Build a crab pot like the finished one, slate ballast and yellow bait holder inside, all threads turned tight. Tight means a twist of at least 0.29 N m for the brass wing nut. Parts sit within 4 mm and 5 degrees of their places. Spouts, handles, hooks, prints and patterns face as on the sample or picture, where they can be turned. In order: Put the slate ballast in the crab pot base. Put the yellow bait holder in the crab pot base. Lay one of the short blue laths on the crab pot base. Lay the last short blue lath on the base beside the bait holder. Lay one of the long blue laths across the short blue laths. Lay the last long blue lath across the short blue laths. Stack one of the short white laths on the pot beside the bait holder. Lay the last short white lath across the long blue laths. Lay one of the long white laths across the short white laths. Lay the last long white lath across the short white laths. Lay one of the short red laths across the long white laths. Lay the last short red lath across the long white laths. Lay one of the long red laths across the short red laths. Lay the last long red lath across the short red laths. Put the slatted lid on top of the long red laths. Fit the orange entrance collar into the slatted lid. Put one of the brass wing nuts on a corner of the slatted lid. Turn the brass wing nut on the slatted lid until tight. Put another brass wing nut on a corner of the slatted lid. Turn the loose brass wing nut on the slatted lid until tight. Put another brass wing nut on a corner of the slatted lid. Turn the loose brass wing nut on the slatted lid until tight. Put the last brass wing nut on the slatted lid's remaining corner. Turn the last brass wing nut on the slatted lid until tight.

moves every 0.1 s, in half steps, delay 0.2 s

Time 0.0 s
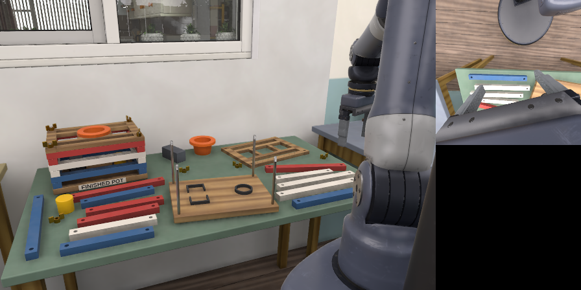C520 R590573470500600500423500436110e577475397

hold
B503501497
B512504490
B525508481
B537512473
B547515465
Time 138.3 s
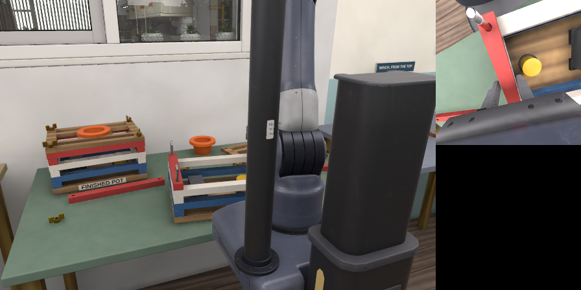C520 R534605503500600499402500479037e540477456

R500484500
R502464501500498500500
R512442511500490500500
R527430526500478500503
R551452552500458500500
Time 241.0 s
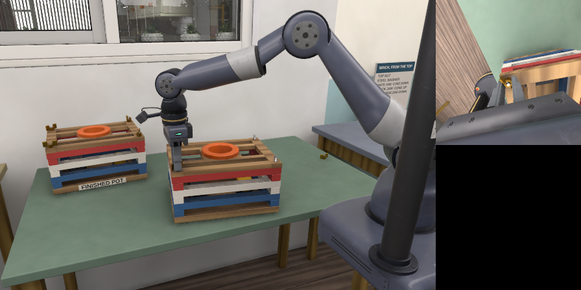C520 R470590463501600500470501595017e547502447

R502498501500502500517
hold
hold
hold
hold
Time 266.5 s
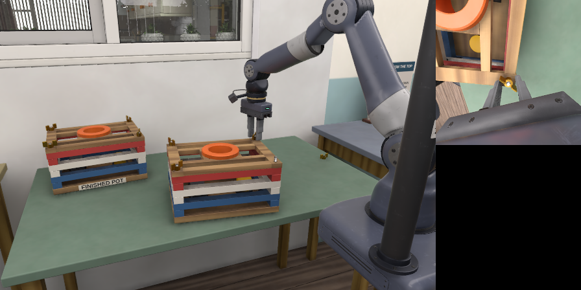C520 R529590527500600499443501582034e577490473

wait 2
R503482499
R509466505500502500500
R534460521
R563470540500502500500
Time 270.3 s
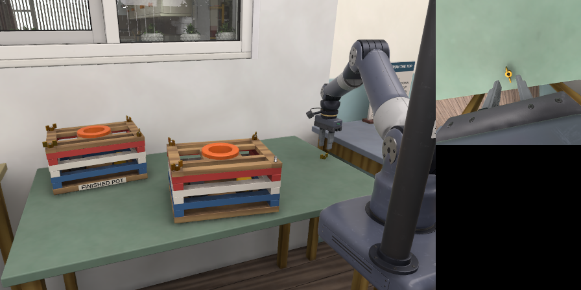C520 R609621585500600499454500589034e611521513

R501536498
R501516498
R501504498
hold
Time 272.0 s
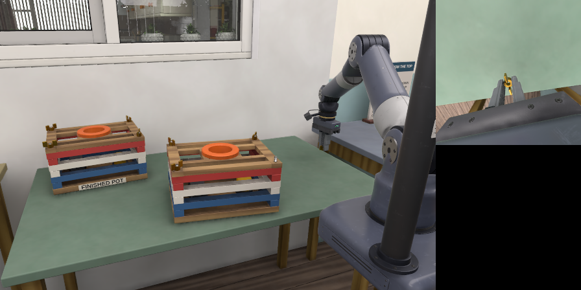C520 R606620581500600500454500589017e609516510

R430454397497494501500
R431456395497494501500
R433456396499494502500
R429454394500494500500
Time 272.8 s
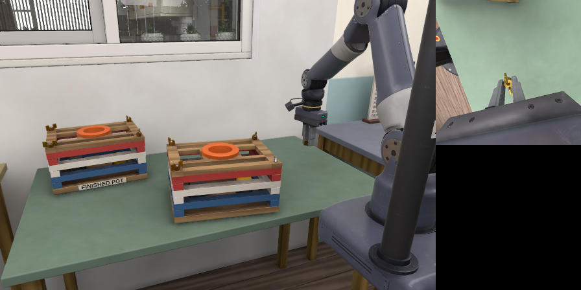C520 R576598534500600500447500585017e598486476

R429454394499494502500
R432454398499494502500
R432456398498494499500
R428454396498494499500
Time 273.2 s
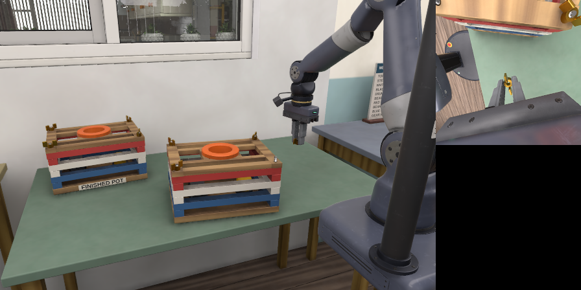C520 R564590514500600500443500582017e597478458

R429456399499494502500
R434464406499494502500
R443474415
R459494442497498501500
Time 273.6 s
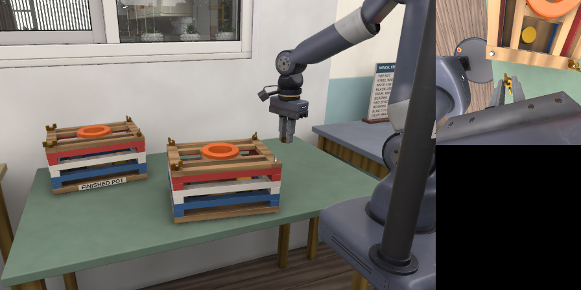C520 R548580489501600501439500579017e600475444

R477512467
R489512487
R497504496
hold
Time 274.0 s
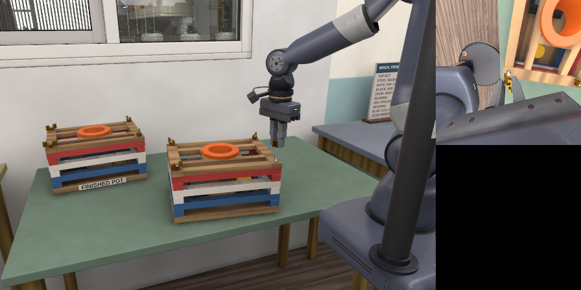C520 R541579478501600500438501578017e600475440

hold
hold
hold
R501500503
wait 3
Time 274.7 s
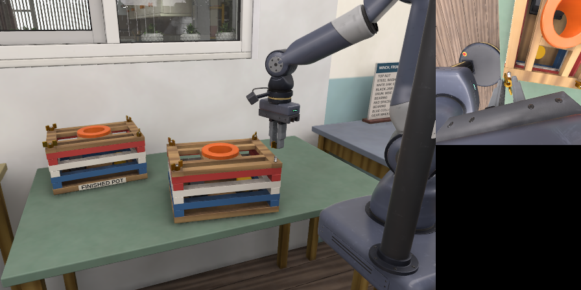C520 R540580477500600499438501578017e599475441

R502502501
R502506501
R502508501
R502510501
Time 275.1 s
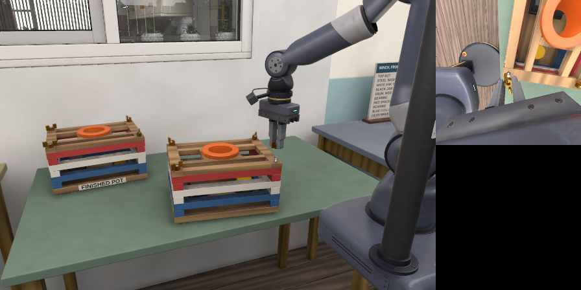C520 R540580478500600499438501578017e599475441

R502510501
R502510501
R502508501
R502508501
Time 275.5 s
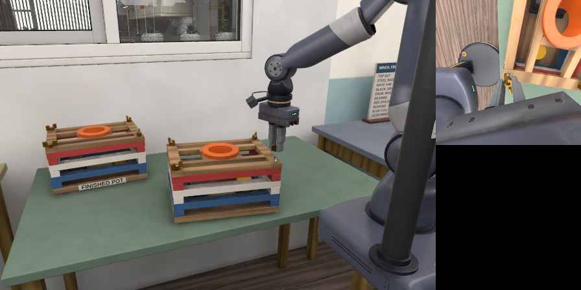C520 R540582478501600499438501578017e598475442

R502510501
R502510501
R503510499
R501510498
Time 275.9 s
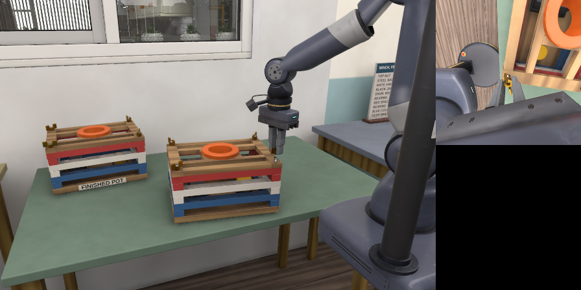C520 R540585478501600499438501578017e596476442

R500510500
R502510501
R503510499
R503510499
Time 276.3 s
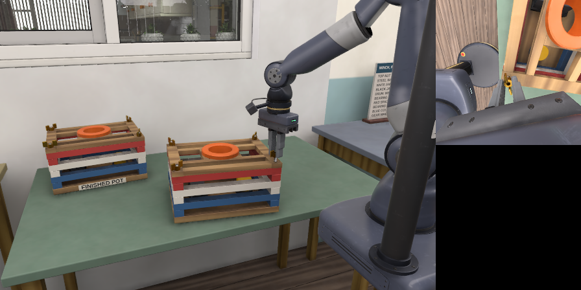C520 R540587478501600499438501578017e595476443

R502506501
R502502501
hold
hold
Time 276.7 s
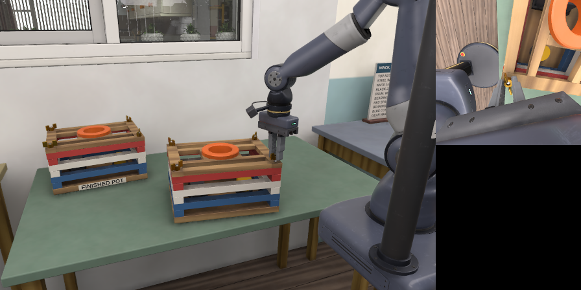C520 R540589478501600499438501578017e594476444

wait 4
R500500500500524500500
R500500500500550500500
R500500500500570500500
R500500500500584500500
R500500500500586500500
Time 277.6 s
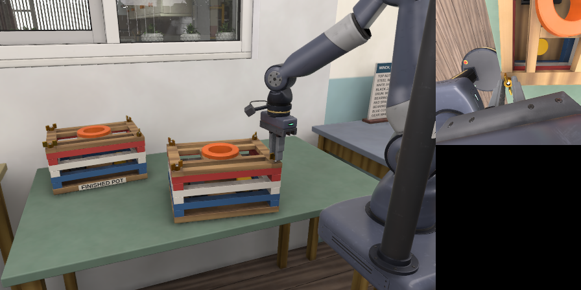C520 R540589478500600499453501588017e594476444

R500500500500574500529
R500500500500544500500
hold
R502500501500502500500
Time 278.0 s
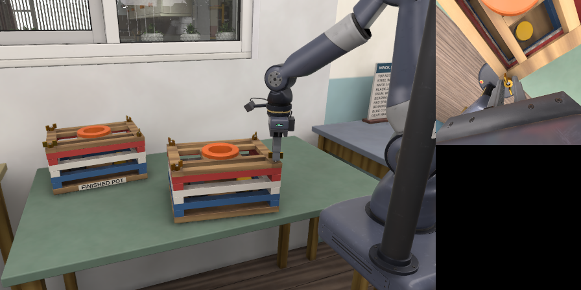C520 R540589478500600499514501599024e594476444

hold
hold
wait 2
R535498494500488500500
R564498482500476500500
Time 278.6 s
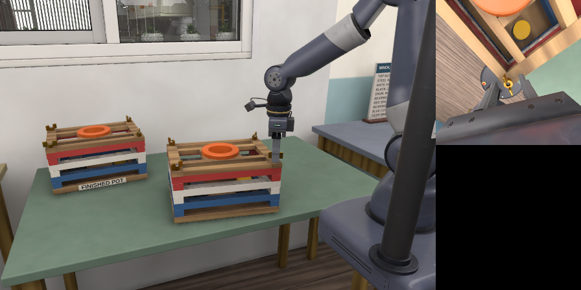C520 R540589478500600499517501599046e594476444

R558498454502472501500
R527500433500472500500
R487500434500470500500
R458500455500470500500
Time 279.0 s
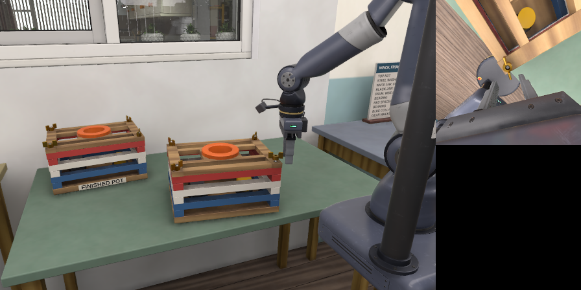C520 R549589474500600500503500600046e601475439

R445500484498470499500
R449500511498470499500
R459500530500470500500
R473500542499472502500
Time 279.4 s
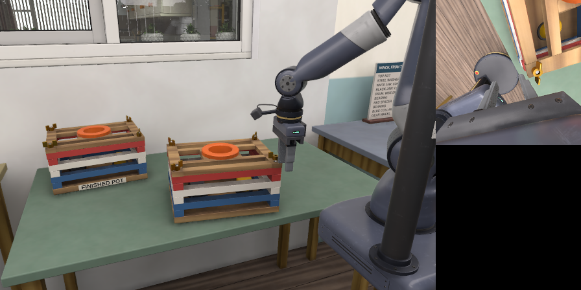C520 R543589464500600500480500598046e600475438

R497500548499472502500
R518500551500470500500
R534498543502470501500
R545498531502472501500
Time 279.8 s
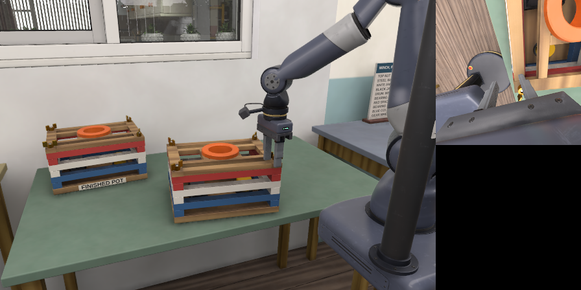C520 R537589470500600499462501592046e593476442

R554500513500472500500
R555500495500470500500
R543500475500470500500
R528500460501470498500
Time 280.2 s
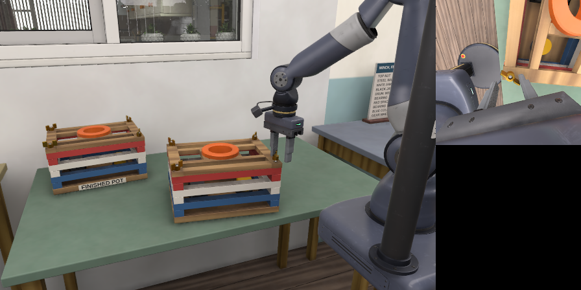C520 R545589478500600499440500580046e597475443

R506500458501472498500
R485498465500472500500
R468498474500470500500
R457500486500470500500
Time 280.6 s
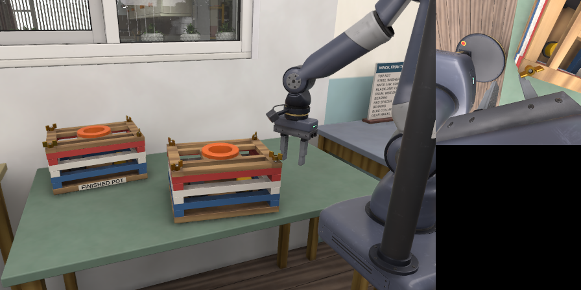C520 R551589473500600500426500567046e603474438

R458500511497472501500
R464500533497472501500
R484500548500470500500
R503500554502470501500
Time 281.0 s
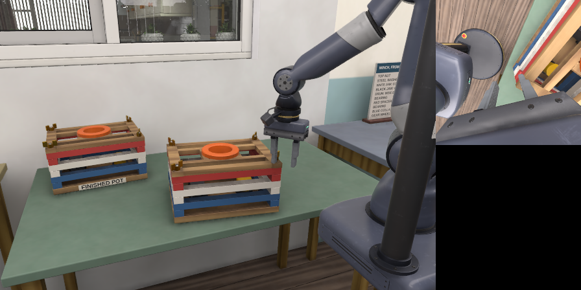C520 R543589469501600500412501547046e598475440

R521500554501472503500
R531500548500472500500
R543500530500470500500
R551498507500470500500
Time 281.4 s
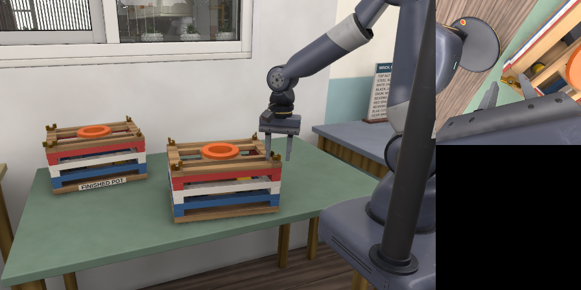C520 R542589480500600500403500526046e595476444

R543498482500470500500
R527500467501470498500
R511500458501470498500
R498500456500472500500
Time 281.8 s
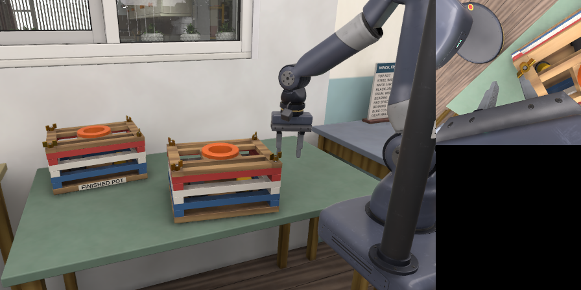C520 R551589482500600499400500504046e599475443

R478500465499472502500
R459500483500470500500
R453500507500470500500
R455498528499470502500
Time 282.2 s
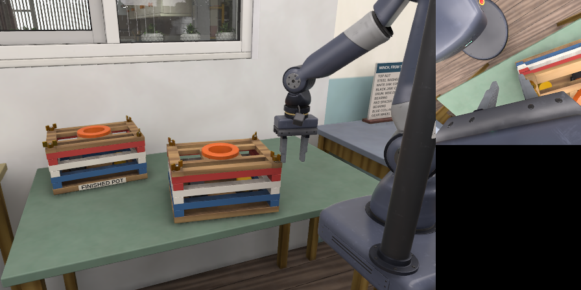C520 R551590474500600500402500482046e602475439

R463498544499470502500
R477500551500472500500
R499500554500472500500
R520500547500472500500
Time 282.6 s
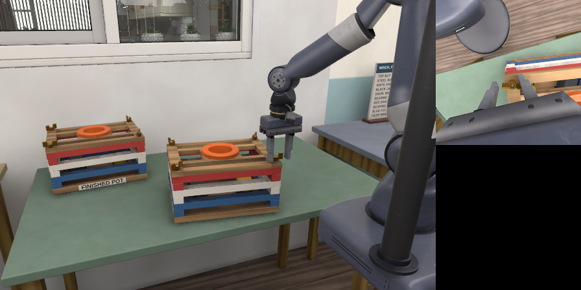C520 R542590477500600500407500463046e594476444

R536498530500472500500
R544500515502470501500
R544500494502470501500
R536500476500470500500
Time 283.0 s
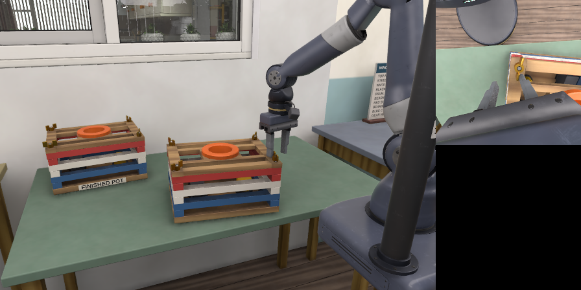C520 R543590488500600499419500442046e593477448

R520498463500470500500
R503498456501472498500
R480500460501472498500
R462500469498470499500
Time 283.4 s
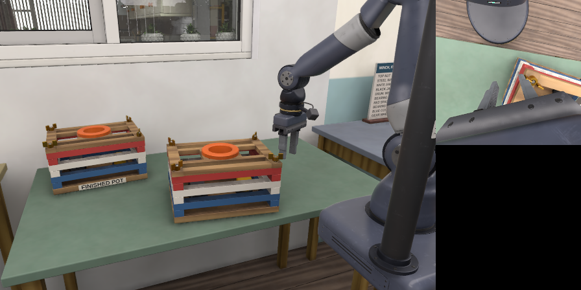C520 R550590484500600499434499425046e598475444

R451500490497470501500
R448500513499470502500
R452500531500470500500
R461500540500472500500
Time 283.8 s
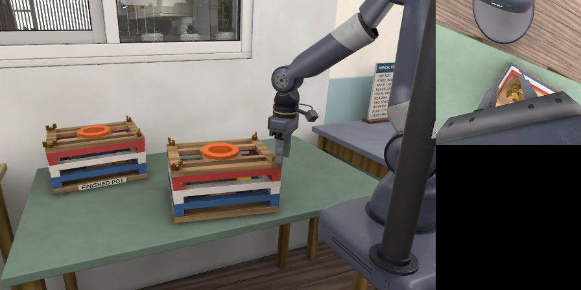C520 R544590478501600499452500412046e596476443

R484500548500472500500
R508498549501470503500
R527498535501470503500
R539500516500472500500
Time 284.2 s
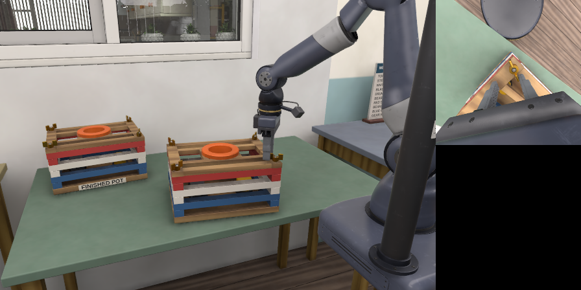C520 R535590486501600499472499404046e588478449

R546500499501472498500
R543500487500470500500
R529498468500470500500
R511500454500470500500
